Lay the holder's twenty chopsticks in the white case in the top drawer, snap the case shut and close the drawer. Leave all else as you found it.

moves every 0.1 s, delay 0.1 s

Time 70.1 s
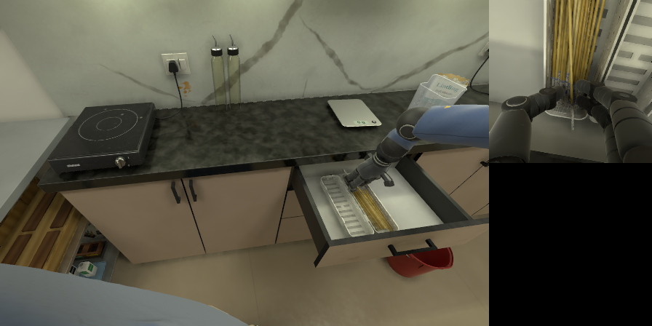C545 R615669391500598521404506474018t500479677i515518677m485520678e658529290

Ri500505502
hold
hold
Ri500505502
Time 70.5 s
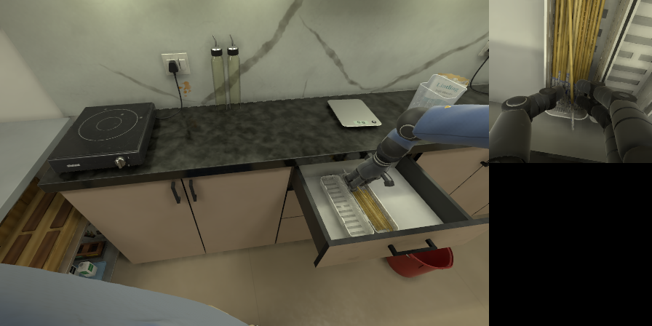C545 R615669391500598521404506474019t500479677i515519678m485520678e658529290

hold
Ri500506502
Ri500505501
hold
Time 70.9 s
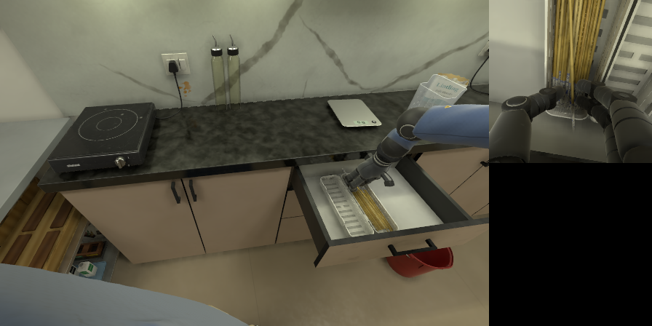C545 R615669391500598521404506474019t500479677i515520679m485520678e658529290

hold
hold
hold
hold
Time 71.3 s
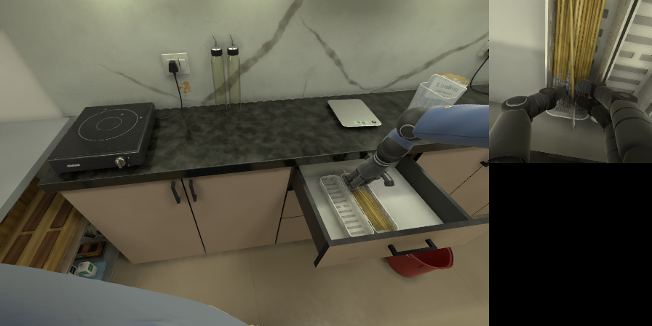C545 R615669391500598521404506474020t500479677i515521678m485520678e658529290

hold
Ri500504500
hold
hold
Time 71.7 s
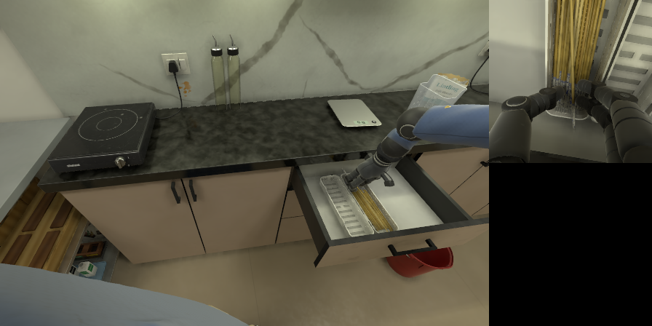C545 R615669391500598521404506474020t500479677i515521678m485520678e658529290

hold
hold
hold
Ri500503501
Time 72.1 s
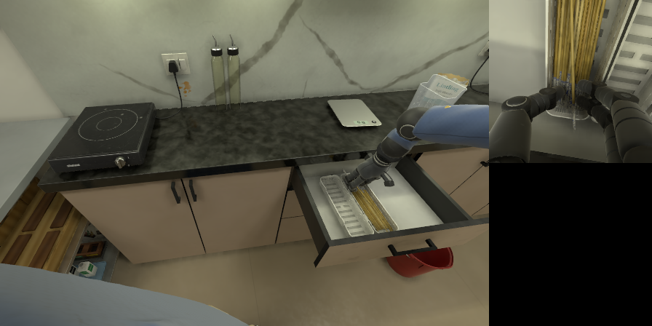C545 R615669391500598521404506474020t500478677i515521678m485520678e658529290

hold
Rt500503500i500500501m500496500
R499501499500499499500t500505500i500497501m500494500
R499502499500499500500t500505500i500496501
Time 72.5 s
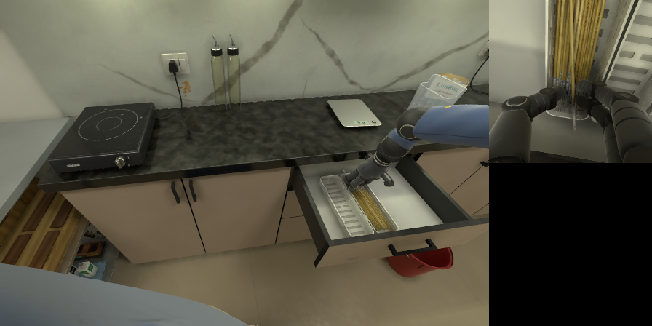C545 R615669391500598521404506474018t500480677i515521678m485519678e658529290

R499503499500499500500t500505500i500495500m500494500
R500503499500499500500t500505500i500494500m500494500
Rt500505500i500495500m500494500
Rt500505500i500495500m500494499
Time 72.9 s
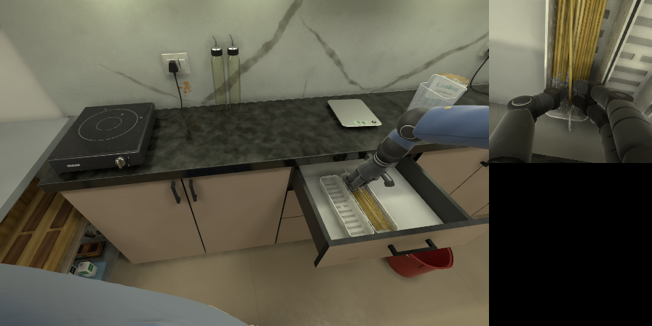C545 R615670391499598521404505472005t500486677i515514678m485512679e658530290

Rt500500499i500495500m500499499
Rt500502499i500499500m500497499
R500498498t500506497i500497498m500494497
R500496497500501500500t500510496i500495497m500491497
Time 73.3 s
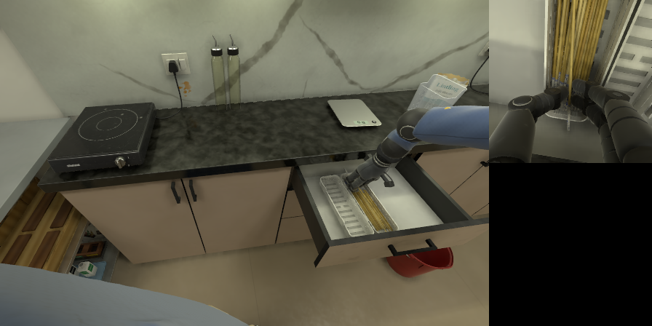C545 R615670391499598521404505472003t500486677i515512679m485511679e658530290

R500495495500502500500t500511496i500493497m500491497
R501495492500503500500
R501496489499503500500m500492497
R501498487498503500500i500493497
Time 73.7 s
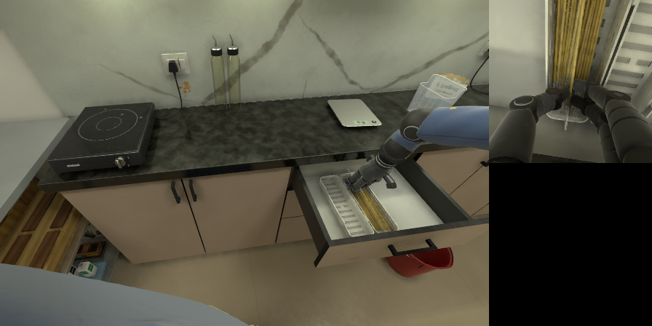C545 R616669388500598521403505475000t500488676i515512678m485510679e660529288

R501499487498504500500m500491496
R502499488498504500500
R501500489498503500500
R500501491498502500500
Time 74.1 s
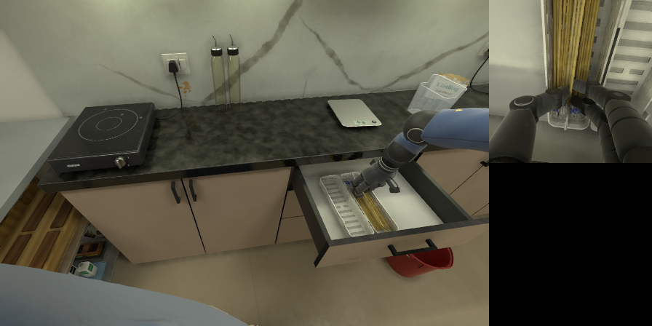C545 R617669382501598518402504480000t500488676i515512678m485510678e662529286

R499501495498501500500
R499500498
hold
hold
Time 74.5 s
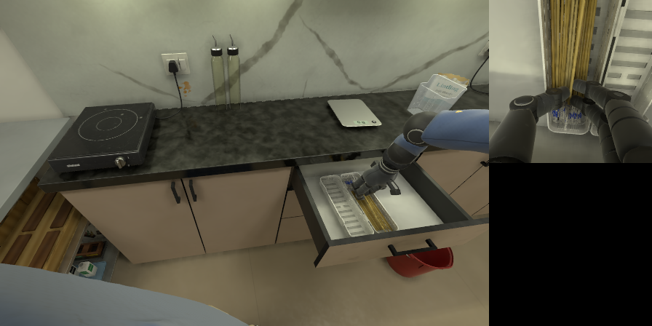C545 R617669380501599516402504482000t500488676i515512678m485510678e662529285

hold
hold
hold
hold
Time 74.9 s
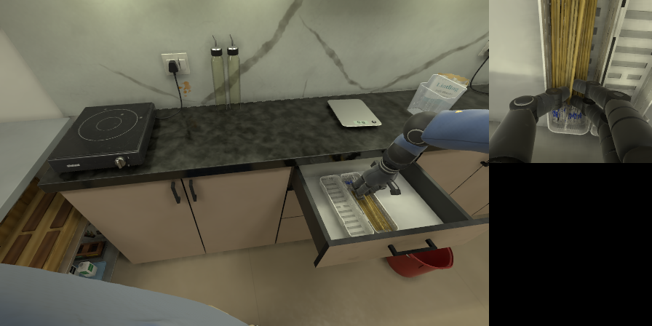C545 R617669380501599516402504482000t500488676i515512678m485510678e662529285

hold
hold
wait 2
Rt500506497i500495498m500494497
R498498499t500502499i500499499m500498499
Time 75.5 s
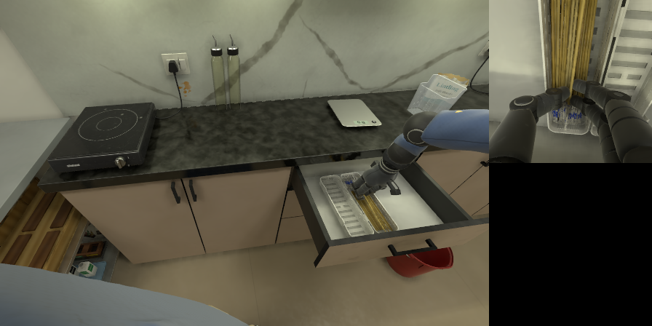C545 R617669380501599516402504482000t500488676i515512678m485510678e662529285

R497496499t500499500i500501500m500501500
R497492499499500501500t500498500i500502500m500502500
R496488497t500497500i500503500m500503500
R494484495499500501500t500496500i500505500m500505500
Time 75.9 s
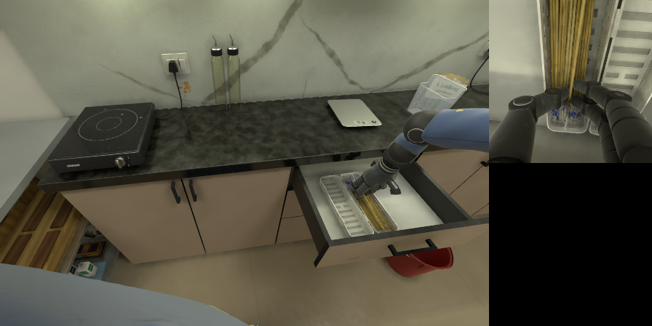C545 R617668380500599515402503482003t500486677i515513678m485511679e662528285

R490481491t500490500i500509500m500511500e499487497
R486480487498500500500e498486498
R480482484497500500500t500494500e498489499
R476487479497500500500
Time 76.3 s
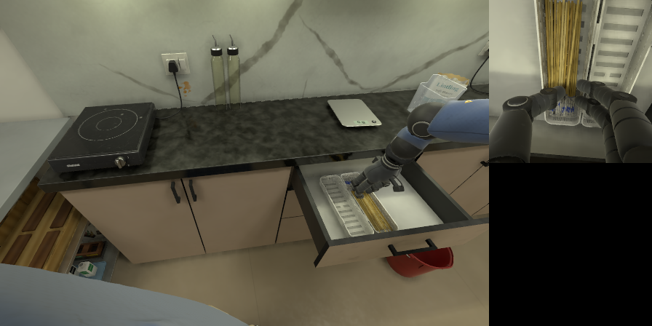C545 R613660376499599514402502482020t500478677i515520678m485520678e662522283

R472493476496500500500
R470497474495501500500
R469499474494501500500e491497511
R470499475494500500500
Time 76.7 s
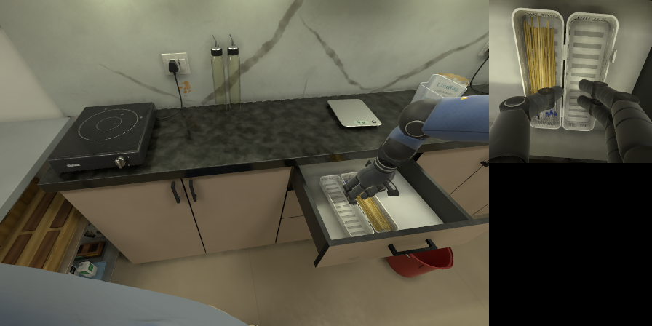C545 R601657365500600509402501482024t500476677i515523678m485523679e661520284

R472499476495500500500
R475499479496500500500
R483499485497500500500
R489499491497500500500
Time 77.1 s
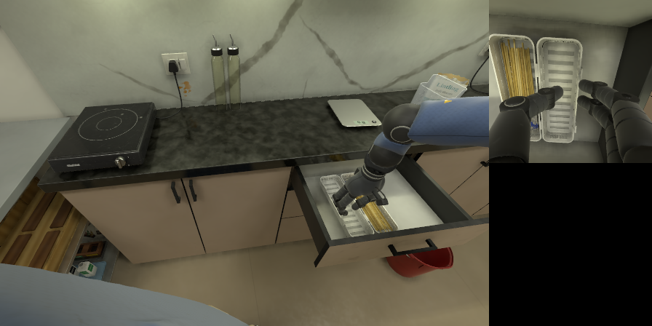C545 R590657355500600502402501482024t500476677i515523678m485523679e657519288

R494499496
hold
hold
hold
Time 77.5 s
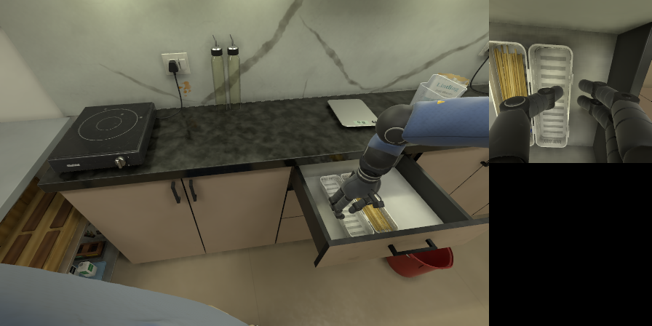C545 R587657352500600500402500482024t500476677i515523678m485523679e656519290

hold
R499499500
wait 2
R499507500
R499515499e500510504
R498520499e499513506
